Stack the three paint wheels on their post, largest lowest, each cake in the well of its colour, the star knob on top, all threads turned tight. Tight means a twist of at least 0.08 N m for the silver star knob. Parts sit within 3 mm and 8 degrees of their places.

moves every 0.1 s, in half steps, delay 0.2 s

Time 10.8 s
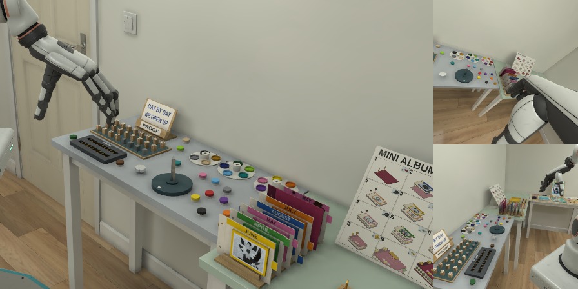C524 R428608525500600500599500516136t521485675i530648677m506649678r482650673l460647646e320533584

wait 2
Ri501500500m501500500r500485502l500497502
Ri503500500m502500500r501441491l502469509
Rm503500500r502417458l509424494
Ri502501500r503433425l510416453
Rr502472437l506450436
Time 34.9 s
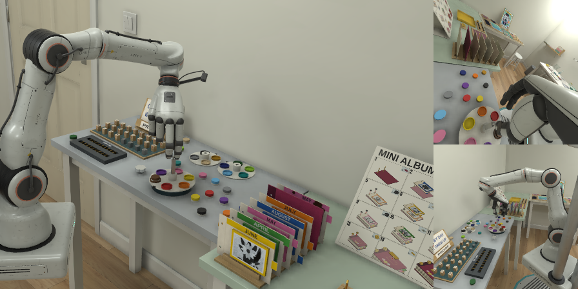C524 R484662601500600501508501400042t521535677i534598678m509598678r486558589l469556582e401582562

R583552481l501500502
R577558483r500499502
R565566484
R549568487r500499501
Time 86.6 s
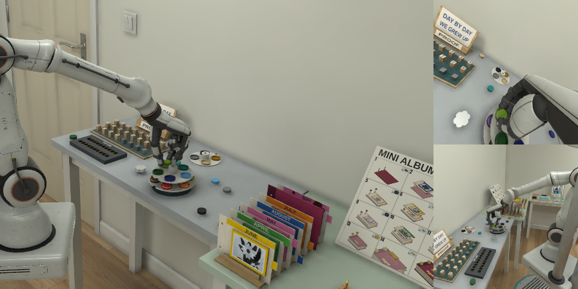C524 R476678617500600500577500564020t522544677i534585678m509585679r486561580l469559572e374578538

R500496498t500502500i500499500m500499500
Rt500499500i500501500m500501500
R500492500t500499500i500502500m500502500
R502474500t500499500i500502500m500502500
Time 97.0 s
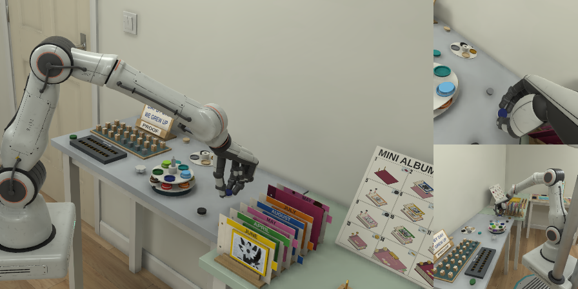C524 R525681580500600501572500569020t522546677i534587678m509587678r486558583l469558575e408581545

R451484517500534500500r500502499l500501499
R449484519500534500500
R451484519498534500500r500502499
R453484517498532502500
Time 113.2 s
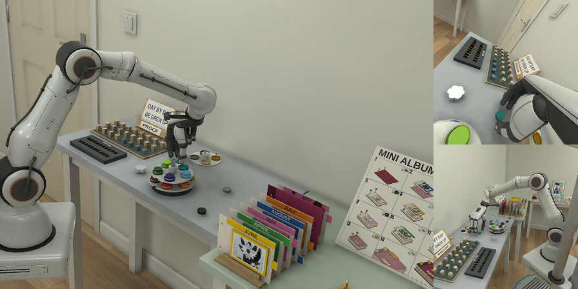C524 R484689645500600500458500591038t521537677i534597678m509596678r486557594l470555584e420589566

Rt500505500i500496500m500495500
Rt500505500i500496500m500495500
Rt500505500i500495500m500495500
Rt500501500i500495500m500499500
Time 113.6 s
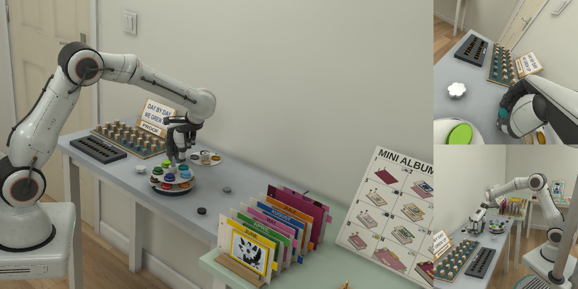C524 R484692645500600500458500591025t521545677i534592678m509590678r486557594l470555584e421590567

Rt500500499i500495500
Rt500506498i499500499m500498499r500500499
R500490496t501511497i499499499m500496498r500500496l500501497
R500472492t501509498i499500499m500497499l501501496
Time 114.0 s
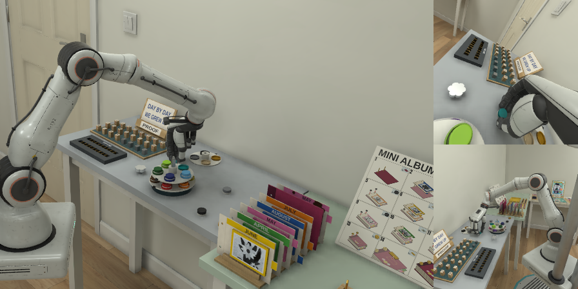C524 R484692645500600500458500591022t521544677i534587678m509588678r486557594l470555584e420589567

R503450480500496500500t500506499i500497500m500496499r500500496
R508438459500492500500i500497499r500500496l501501497
R512438439500490500500r500500496l500501497
R515444421500488500500t500508498i499497499r500501496l500501497
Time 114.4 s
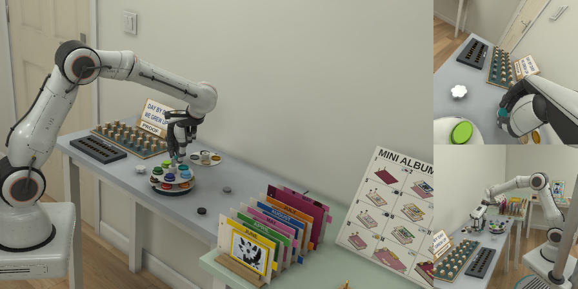C524 R484685642500600500456500590021t522547677i534589678m509588678r486557589l470556580e419588565

R517458415500486502500m499495498r500501496l500501497
R519468413498486502500r500501496l500501497
R516484425496488502500r500501496l500501497
R510500441496490502500i500496499l500501497
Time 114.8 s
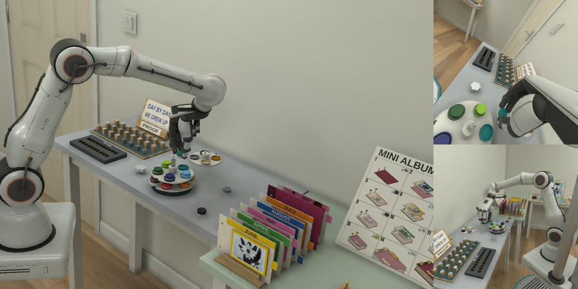C524 R488674626501600502448499586020t522547677i534589678m509588678r486558584l469558576e417586559

R506510466r499502498
R503506486
R500500496498498500500
Rr500502499
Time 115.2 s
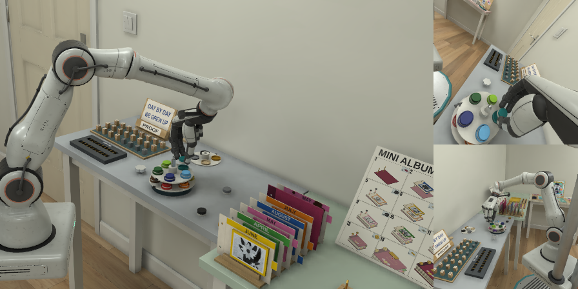C524 R491674615500600501444500583020t522547677i534588678m508588678r486559580l469559573e419586556

hold
R498502496
R500510496
R500514496
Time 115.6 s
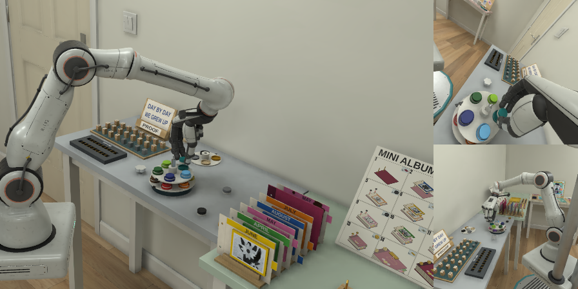C524 R491674615500600500443500582020t522547677i534588678m508588678r486561580l469559572e419587557

R500514496
R498510496
R498508498
R498504498
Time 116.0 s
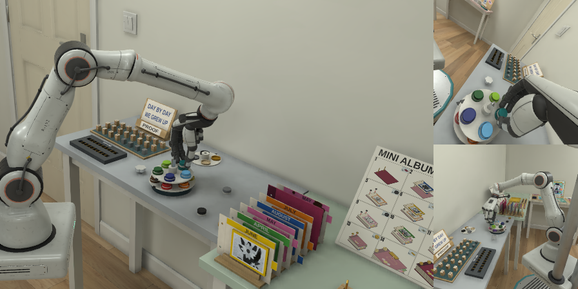C524 R491677615500600500443500582020t522547677i534588678m508588678r486561580l469559572e420587557

hold
hold
hold
hold
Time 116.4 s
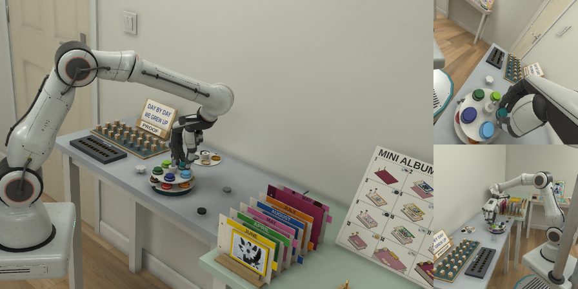C524 R491678615500600500443500582020t522547677i534588678m508588678r486561580l469559572e420587557

Rt500506499i499498500m500497499
R500496498t500502500i500499500m500499500
Rt500499500i500501500m500501500
R498492502t500499500m500501500
R503482514500502500500t500498500i500502500m500502500
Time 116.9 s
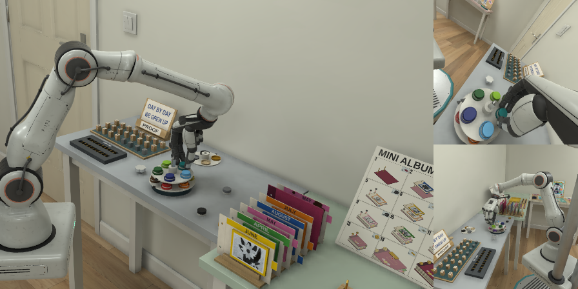C524 R491678615500600500443500582021t521546677i534589678m508588678r486561580l469559572e420587557

R510470531t500498500i500503500m500503500
R522476559500502500500t500493500i500506500m500506500r500499502l500499502
R531492580500504500500t500490500i500509500m500509500r500500505l500500504
R536504592500506500500t500492499i500506500m500506500r500497508l501497507
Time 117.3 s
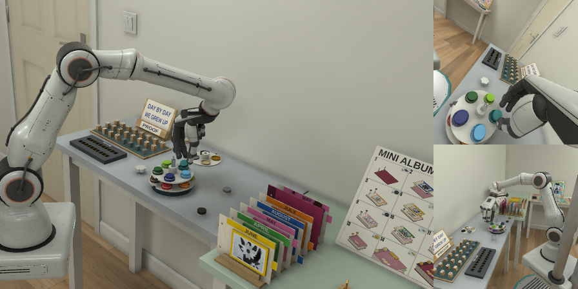C524 R493674620500600500444500583027t521543677i534592678m508591678r486561580l469559573e421588558

R536510596502506498500r500499504l501499504
R536516596502506498500r500496506l502497505
R534518592504506498500r500497505l501498504
R533524588504504498500l501498504
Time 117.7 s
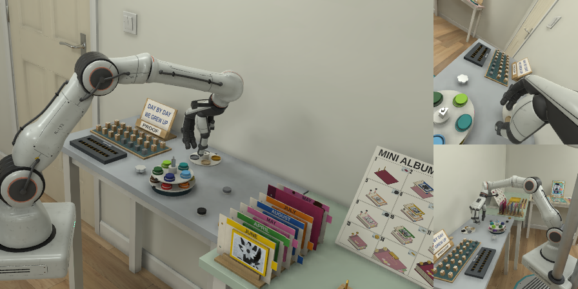C524 R500675640499600499447501585043t521535676i534599678m508598678r486559587l469557579e431596567

R531530580504504496500r500500502l500500502
R524536561r500501502l500501502
R514532535504502498500
R507520516
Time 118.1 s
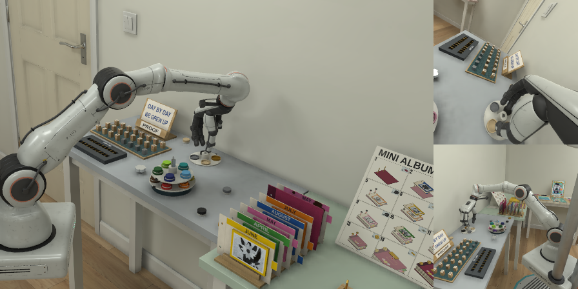C524 R507681659499600499450501586043t521534676i534599678m508598678r486556592l470555584e440608578

hold
hold
hold
hold
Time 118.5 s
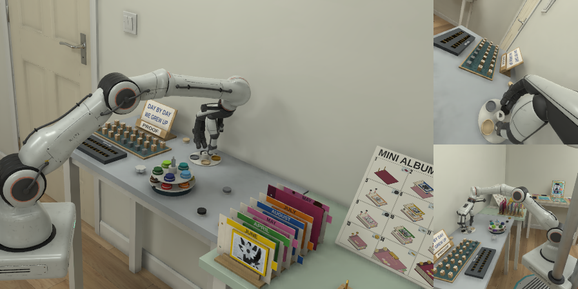C524 R508685663500600500450500587043t521534676i534599678m508598678r486557594l469556585e443613581

hold
R500514498t500504500i500495500m501494499
R500526498
R500524498t500504500i500495500m500495500
R498510498t500503500i500495500m500496500
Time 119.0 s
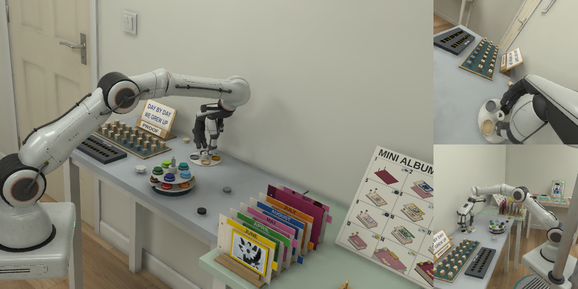C524 R509686663500600500450500587041t521535676i534598678m509597678r486557594l469556585e443613581

Rt500503500i500495500m500495500
Rt500503500i500495500m500495500
Rt500504500i500495500m500495500
Rt500504500i500495500m500495500
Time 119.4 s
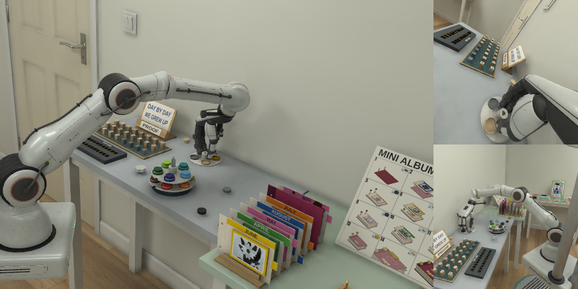C524 R509690663500600500450500587029t522540676i534590678m509590678r486557594l469556585e443613581

Rt500504500i500495500m500495500
Rt500499500i500494500m500501500
Ri499494500m500501500
R498498496t500505499i499499499m500497499
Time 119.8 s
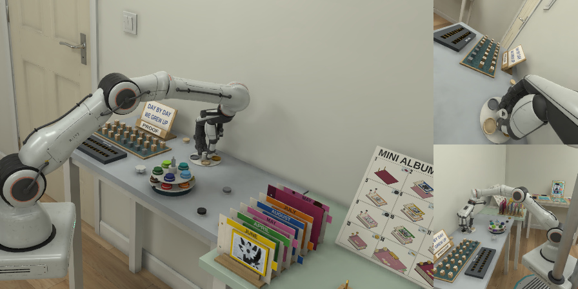C524 R509690663500600500450500587020t522543677i534584678m509585678r486557594l469556585e443613581

Rt501513497i499498498m499493498r500501497l501500497
Rt501512497r500500496l501501496
Rt501511498i499496499r500500496
Rt501511498i499495499r500500496l501501496
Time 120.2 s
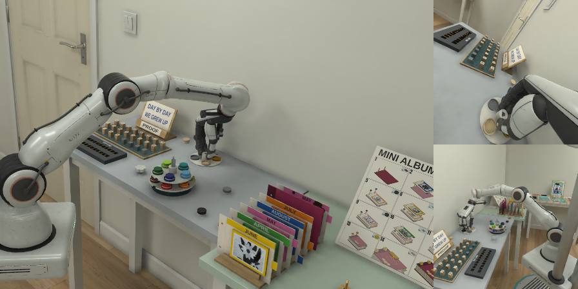C524 R508690662500600500450500587019t521543677i534583678m509584678r486557593l470556584e443613581

R498486496500504500500t500511497r500500496
R498466494500508500500i499494498m500494498r500501496l501501497
R493452488500516498500t500512497m500493497r500501496l500501497
R489452481500528498500r500501496l500501497
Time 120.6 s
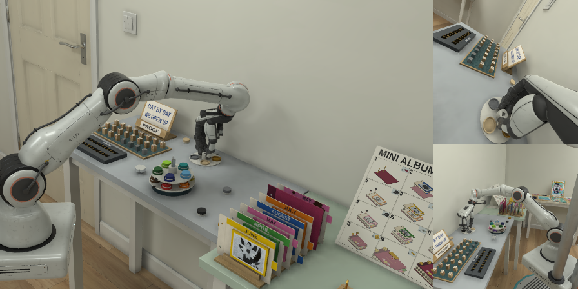C524 R508689662500600500451500587018t522545677i534583678m508584678r486557587l470557579e442612581

R486460475500534500500t501513497i499494498r499501496l500501497
R488468475500536500500t501515496i499493498m500492497r499501497l500501497
R489476477500538500500r499502498
R486480475500538500500r500502498
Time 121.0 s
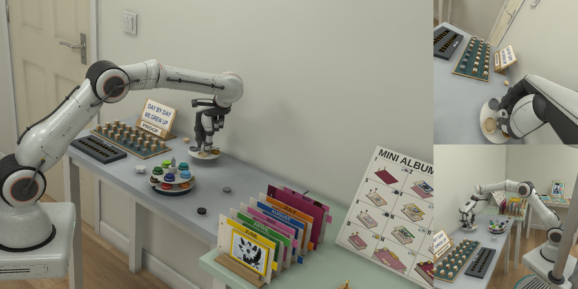C524 R507680659500600500469500595017t522544677i534582678m509584678r486558582l470558575e435602575

R486482473500538498500r500502499l500500499
R486482475500536498500
R484482475500536498500
R486484475500536498500
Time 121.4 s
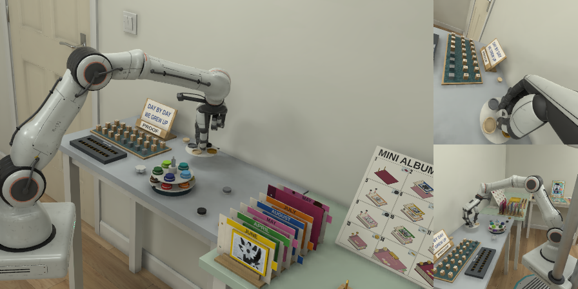C524 R505676654500600500497500600017t522545677i534582678m509584678r486560580l469559572e424592568

R487484477500538498500
R487482477500538498500
R486482475500536498500
R486482473500536500500
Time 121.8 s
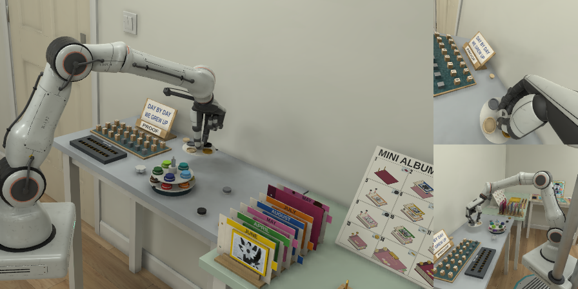C524 R502673649500600500526500596017t522545677i534582678m509583678r486561580l469559572e413585562

R486484475500536500500
R487484477498538498500
R487482477498536498500
R486482475500536500500
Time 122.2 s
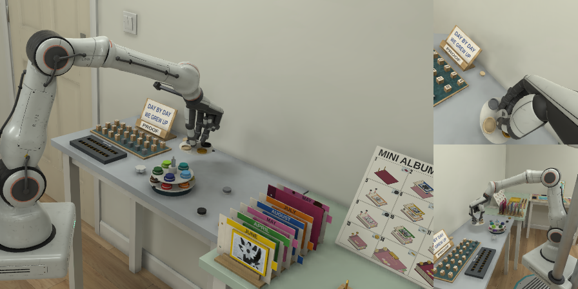C524 R500670643500600501553499585017t522545677i534582678m509583678r486561580l469559572e403581557

R486484475500536500500
R486484475498538500500
R489484477498538500500
R489484477498538500500
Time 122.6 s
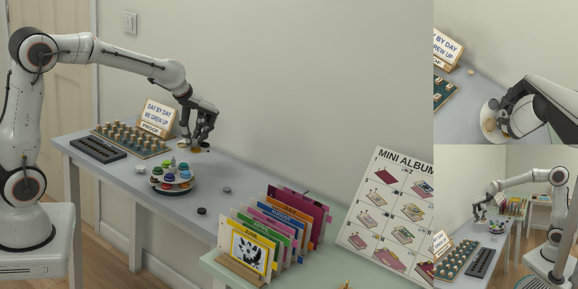C524 R497667638500600501575499567017t522545677i534582678m509583678r486561580l469559572e394579552

R488484475498536500500
R486484475496536500500
R486484475496538500500
R489484477498538500500
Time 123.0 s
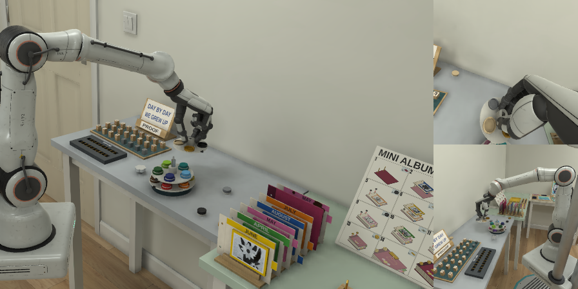C524 R495664633500600502590499543017t522545677i534582678m509583678r486561580l469559572e389578549

R488486475498538500500
R488486475498538500500
R488484475498538500500
R488484475496538502500
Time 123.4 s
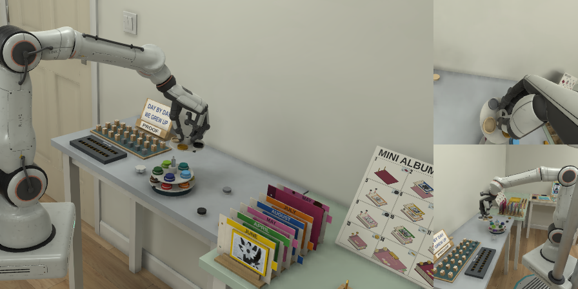C524 R492661628501600501599499515017t522545677i534582678m509583678r486561580l469559572e386578547

R488484475496536502500
R488486475498536500500
R486486475498538502500
R487484477498538502500
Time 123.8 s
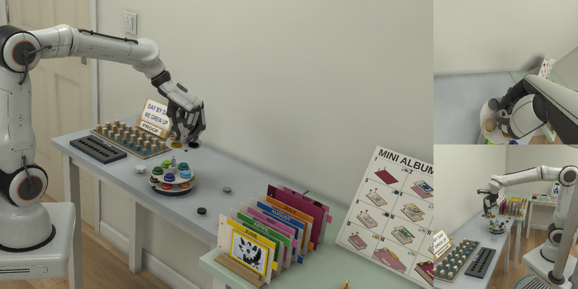C524 R490657623501600501599499486017t522545677i534582678m509583678r486561580l469559572e386578547

R489484477498538502500
R488486475498538502500
R488488475498538502500
R488488475498538502500
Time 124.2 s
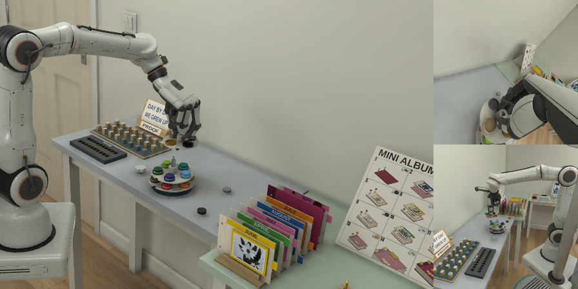C524 R487654618501600501591499458017t522545677i534582678m509583678r486561580l469559572e387578548

R486488475498538502500
R486494475498538502500
R489506477498538502500
R489520477498538504500
